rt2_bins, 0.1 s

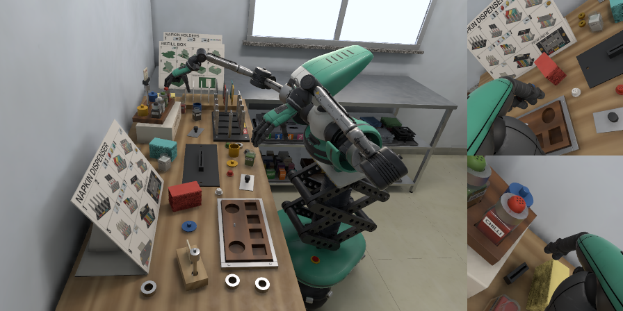R 673 -568 140, 7 -12 -99, 98 -19 9, 96, tips 15 -12 123, 23 106 124, 6 106 126, -10 40 66, -22 39 60. L 443 179 233, 0 0 -100, -100 0 0, 96, tips 15 12 123, 21 -106 124, 4 -106 125, -13 -107 122, -28 -104 102. Base. Camera 843 1049 751, -25 -81 -53, -96 26 7

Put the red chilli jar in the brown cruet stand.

0 124 127 128 133 131 122 0 128 128 128 128 128 128 128 128 128 128 128 128 128 128 128 128 128 128 128 128 128 0 128 128 128 128 128 128 128 128 128 128 128 128 128 128 128 128 128 128
